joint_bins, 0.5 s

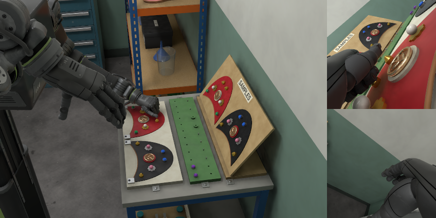R joints 37 122 -8 118 116 -70 21, 361 -391 545, 0 0 -100, 100 0 0, 81, tips 13 -10 103, 18 89 104, 3 90 105, -11 90 102, -24 88 86. L joints -18 42 -16 85 -13 18 34, 414 303 -11, 55 -13 -83, -70 48 -53, 0, tips 45 -84 66, 19 -40 48, 4 -38 45, -10 -35 39, -24 -36 37. Torso joints 904. Base. Camera 517 -871 923, -6 80 -60, 100 5 -2

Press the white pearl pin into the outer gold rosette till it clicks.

131 127 124 128 127 128 126 255 128 128 128 128 128 128 128 128 128 128 128 128 128 128 128 86 133 156 157 134 128 122 0 128 128 128 128 129 128 128 129 128 128 128 129 128 129 129 129 128 128 128
